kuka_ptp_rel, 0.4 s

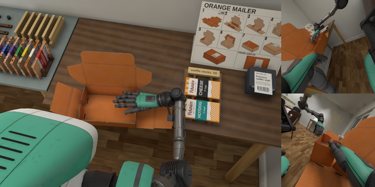R joints 37 20 -18 67 91 -93 -82, 480 -104 773, -17 45 -88, -4 89 46, 30, tips 57 103 75, 27 144 97, 4 153 102, -18 145 97, -41 128 78. L joints -34 37 12 136 71 -57 -50, 295 188 775, 10 -17 -98, -51 84 -19, 96, tips 15 12 123, 21 -106 124, 4 -107 125, -12 -107 121, -27 -101 104. Torso joints 230. Base. Camera -78 -252 1890, 51 11 -85, 20 -98 -1

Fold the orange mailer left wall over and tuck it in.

R: GRIP(33.6)
R: SET_thumb({thumb_x 0.2, thumb_y -0.8, thumb_z -0.3})
